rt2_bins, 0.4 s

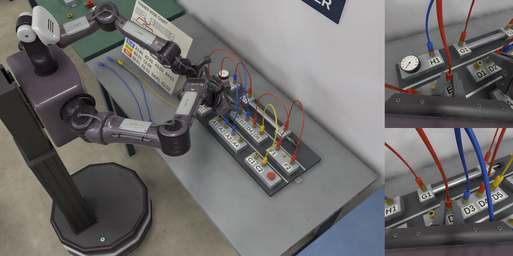R 633 -321 82, 72 -27 -64, -35 -93 0, 12. L 635 -184 82, 63 -35 -70, -49 -87 0, 12. Base. Camera -74 -1072 1333, 32 50 -80, 81 -58 -4

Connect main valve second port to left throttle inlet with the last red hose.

0 130 127 140 126 117 125 254 128 127 130 127 126 128 254 128 128 128
